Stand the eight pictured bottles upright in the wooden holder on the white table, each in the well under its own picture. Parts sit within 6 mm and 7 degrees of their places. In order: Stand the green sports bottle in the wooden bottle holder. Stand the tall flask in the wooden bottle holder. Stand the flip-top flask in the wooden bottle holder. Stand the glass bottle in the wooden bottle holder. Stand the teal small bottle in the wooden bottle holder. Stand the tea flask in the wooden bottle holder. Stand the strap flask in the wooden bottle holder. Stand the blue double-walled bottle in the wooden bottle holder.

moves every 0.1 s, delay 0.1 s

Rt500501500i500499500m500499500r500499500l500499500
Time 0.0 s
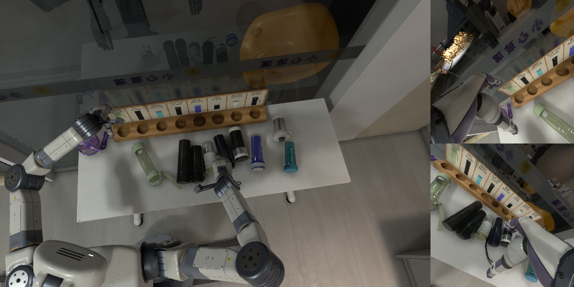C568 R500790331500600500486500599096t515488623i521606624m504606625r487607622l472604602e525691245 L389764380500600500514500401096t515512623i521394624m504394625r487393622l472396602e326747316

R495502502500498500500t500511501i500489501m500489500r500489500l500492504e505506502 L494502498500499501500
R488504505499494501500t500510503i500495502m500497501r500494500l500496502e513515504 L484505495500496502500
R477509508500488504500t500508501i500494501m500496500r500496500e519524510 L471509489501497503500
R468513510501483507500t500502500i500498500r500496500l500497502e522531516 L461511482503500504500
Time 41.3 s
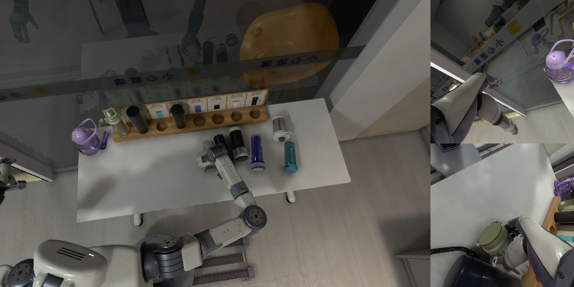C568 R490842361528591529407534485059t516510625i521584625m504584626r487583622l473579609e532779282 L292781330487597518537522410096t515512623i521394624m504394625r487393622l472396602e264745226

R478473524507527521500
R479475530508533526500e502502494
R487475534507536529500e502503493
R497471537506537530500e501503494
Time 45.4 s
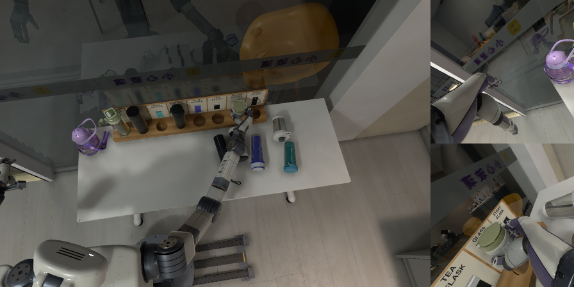C568 R527822426463523590592498538059t514509625i521583625m503584625r487583622l473579609e488810298 L291781330487597518537522410096t515512623i521394624m504394625r487393622l472396602e264745226

R500505504496501499500
R500503501
R499501500499500500500
hold
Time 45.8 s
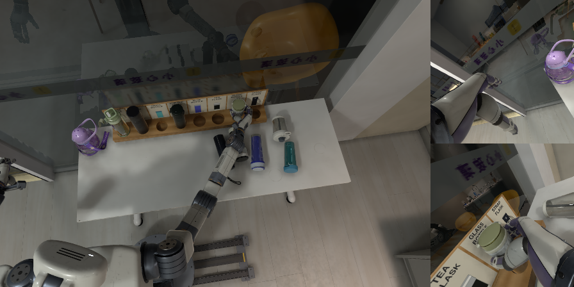C568 R527824428464530588593500537059t515509625i521583625m504584625r487583622l473579609e485808303 L291781329487597518537522410096t515512623i521394624m504394625r487393622l472396602e264745226

R500501500
hold
Rt500519498i500490499m500494499r500497500
Rt499500500i500499500m500499500r500500501
Rt500498500i500502500m500502500r500502500l500502500
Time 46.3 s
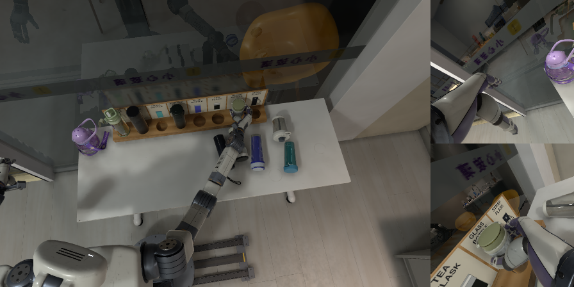C568 R527824428464530588593500538060t515509625i521583625m504584625r487583622l473579609e485808303 L291781329487597518537522410096t515512623i521394624m504394625r487393622l472396602e264745226

Rt500496500i500504500m500504500r500504500l500505500
Rt500491499i500511500m500511500r500510500l500513499
R500501500t500491499i500511500m500510500r500509500
R500500500t500495500i500506500m500505500
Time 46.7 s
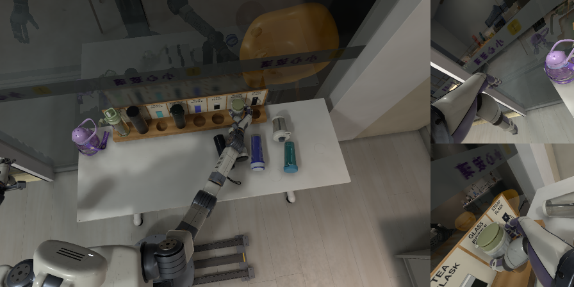C568 R527825428464531588593500538074t515502624i521591625m504591626r487590622l472589609e485808303 L291781329487597518537522410096t515512623i521394624m504394625r487393622l472396602e264745226

Rt500500501r500502499l500504499
Ri500498500
Rt500502500
hold
hold
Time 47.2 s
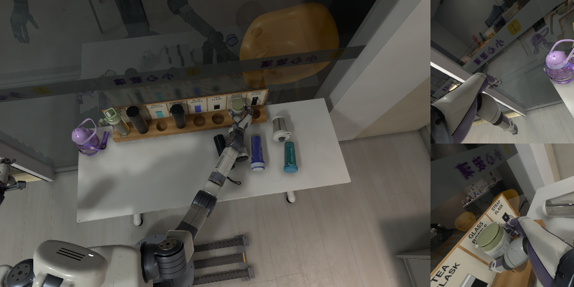C568 R527825428464531588593500538078t515500625i521593625m504594625r487594621l473593608e485808303 L291781329487597518537522410096t515512623i521394624m504394625r487393622l472396602e264745226

hold
R503497492
R507495482499498498500
R510492468497494492500
R511490458495488486500
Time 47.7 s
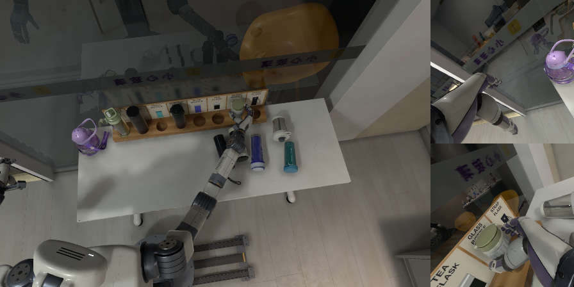C568 R528824425464531588592500538078t515500624i521593625m504594625r487594621l473593608e485810300 L291781330487597518537522410096t515512623i521394624m504394625r487393622l472396602e264745226

R509491452493480478500
R507494451492473472500
R508495449492469468500e568479446
R510494446492467467500e558473453
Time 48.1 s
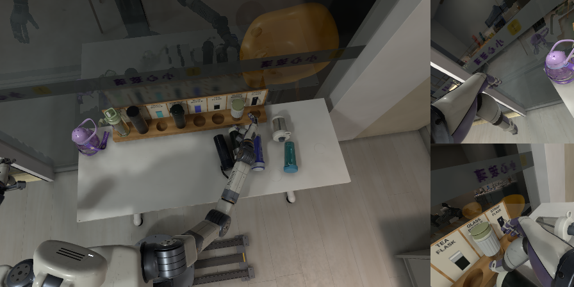C568 R532821406456550574578480560078t515500624i521593625m504594625r487594621l473593608e503813280 L291781329487597518537522410096t515512623i521394624m504394625r487393622l472396602e264745226

R514492443493465467500e547471460
R517490440495464467500
R519490439496465467500
R520491438497465467500
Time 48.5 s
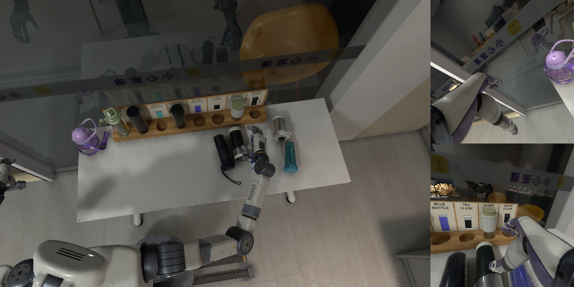C568 R537820383457577547529462588078t515500624i521593625m504594625r487594621l473593608e522802263 L291781329487597518537522410096t515512623i521394624m504394625r487393622l472396602e264745226

R520492438497466468500
R519494438499465468500
R517496439500464468500
R516497440500463470500
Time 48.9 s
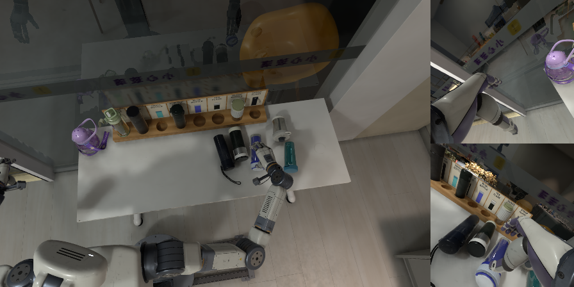C568 R545818357480594529468466589078t515500624i521593625m504594625r487594621l473593608e531794251 L291781329487597518537522410096t515512623i521394624m504394625r487393622l472396602e264745226

R515495442498462474500
R514494445496462478500
R513494453495465484500
R512494461495470489500
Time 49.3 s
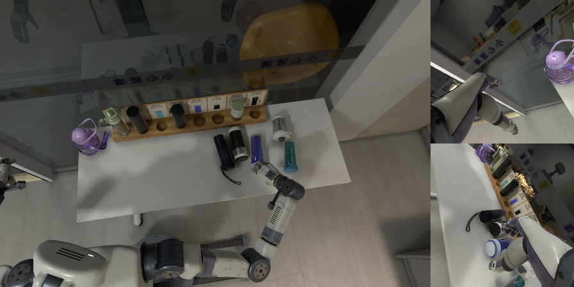C568 R552816333503597523420488559078t515500624i521593625m504594625r487594621l473593608e534788242 L291781329487597518537522410096t515512623i521394624m504394625r487393622l472396602e264745226

R510496471495477495500
R507498481496484498500e507486501
R504500490497491500500
hold
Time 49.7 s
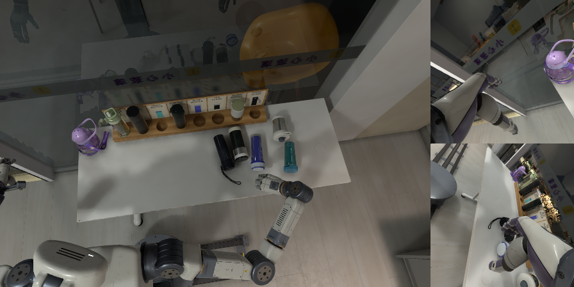C568 R556814321506598520404500529078t515500624i521593625m504594625r487594621l473593608e537782241 L291781329487597518537522410096t515512623i521394624m504394625r487393622l472396602e264745226

hold
hold
B500499500
B500493503
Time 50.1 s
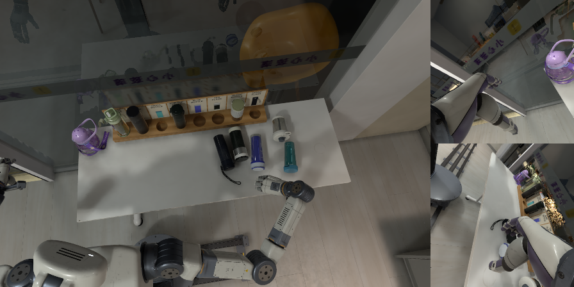C568 R556814320505598518403500526078t515500624i521593625m504594625r487594621l473593608e537781241 L291781329487597518537522410096t515512623i521394624m504394625r487393622l472396602e264745226

B500482509
B500468515
B500456521
B499446525
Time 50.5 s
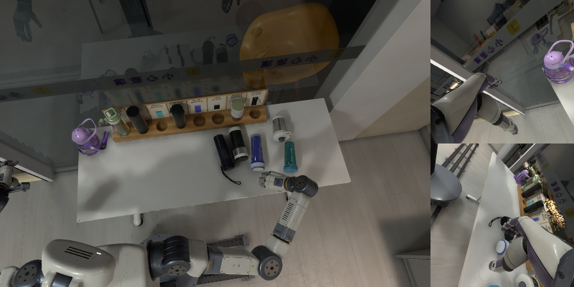C568 R562814325505598519403500523078t515500624i521593625m504594625r487594621l473593608e544781245 L297781327487597518540522411096t515512623i521394624m504394625r487393622l472396602e271745224

B498440528
B496437530
B495436531
B494439529
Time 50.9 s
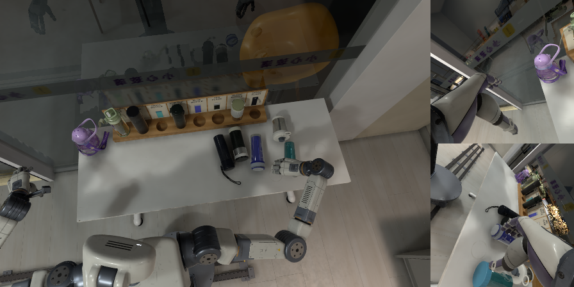C568 R579815341503598519401500515078t515500624i521593625m504594625r487594621l473593608e567781259 L315781320485597517547522415096t515512623i521394624m504394625r487393622l472396602e296745216

B493446526
B493455522
B494465517
B496477511
